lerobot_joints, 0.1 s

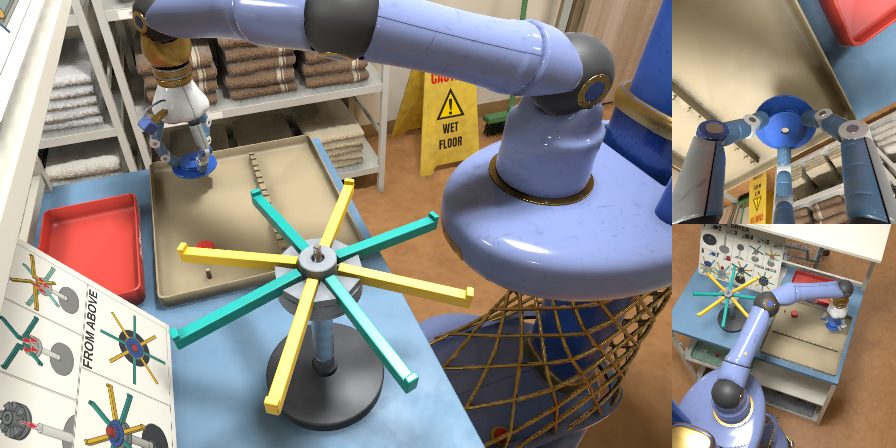R joints 0 68 -64 66 59 77 10, 580 -283 68, 1 1 -100, 38 -92 0, 43, tips 0 -28 146, 26 15 146, -26 16 146. Torso joints 501. Base. Camera 574 536 585, -23 -72 -66, -95 32 -2
{"j1.pos": 0.1, "j2.pos": 68.1, "j3.pos": -63.7, "j4.pos": 65.6, "j5.pos": 59.0, "j6.pos": 77.4, "j7.pos": 10.5, "grip.pos": 31, "thumb_x.pos": 0.0, "thumb_y.pos": -28.2, "thumb_z.pos": 146.4, "index_x.pos": 26.4, "index_y.pos": 15.1, "index_z.pos": 146.3, "middle_x.pos": -26.3, "middle_y.pos": 15.5, "middle_z.pos": 146.0, "t1.pos": 501.0, "forward.pos": 0.0, "left.pos": 0.0, "turn_left.pos": 0.0}

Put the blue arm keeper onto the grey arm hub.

{"j1.pos": -8.5, "j2.pos": 62.7, "j3.pos": -67.2, "j4.pos": 73.9, "j5.pos": 56.8, "j6.pos": 78.3, "j7.pos": 6.2, "grip.pos": 20, "thumb_x.pos": 0.0, "thumb_y.pos": -19.1, "thumb_z.pos": 143.4, "index_x.pos": 14.3, "index_y.pos": 7.6, "index_z.pos": 141.8, "middle_x.pos": -15.1, "middle_y.pos": 8.1, "middle_z.pos": 141.5, "t1.pos": 500.7, "forward.pos": 0.0, "left.pos": 0.0, "turn_left.pos": 0.0}
